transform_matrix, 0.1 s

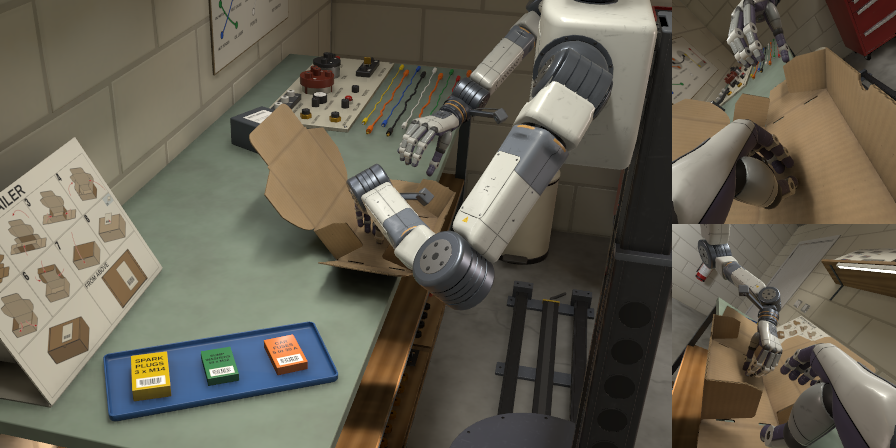R 349 -146 948, 26 50 -82, 35 75 57, 68, tips 15 5 124, 21 88 126, 4 88 125, -12 88 122, -27 87 110. L 401 29 860, 3 -19 -98, -14 97 -19, 10, tips 15 -35 124, 21 -60 126, 4 -60 125, -13 -61 122, -27 -62 109. Base. Camera 100 1541 1704, 22 -85 -47, -97 -26 1
right matrix: -0.900 0.353 0.255 0.349 0.435 0.746 0.504 -0.146 -0.012 0.565 -0.825 0.948; gripper: 0.068; thumb: 0.015 0.005 0.124; index: 0.021 0.088 0.126; middle: 0.004 0.088 0.125; ring: -0.012 0.088 0.122; little: -0.027 0.087 0.110
left matrix: -0.990 -0.140 0.033 0.401 -0.143 0.972 -0.187 0.029 -0.006 -0.190 -0.982 0.860; gripper: 0.010; thumb: 0.015 -0.035 0.124; index: 0.021 -0.060 0.126; middle: 0.004 -0.060 0.125; ring: -0.013 -0.061 0.122; little: -0.027 -0.062 0.109
base: 0.000 0.000 0.000

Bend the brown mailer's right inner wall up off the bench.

right matrix: -0.854 0.406 0.326 0.332 0.520 0.673 0.526 -0.173 -0.006 0.618 -0.786 0.948; thumb: 0.015 0.006 0.124; ring: -0.012 0.089 0.122; little: -0.027 0.091 0.108
left matrix: -0.990 -0.139 0.028 0.401 -0.142 0.972 -0.188 0.029 -0.001 -0.190 -0.982 0.848; gripper: 0.019; thumb: 0.013 -0.026 0.126; ring: -0.013 -0.060 0.122
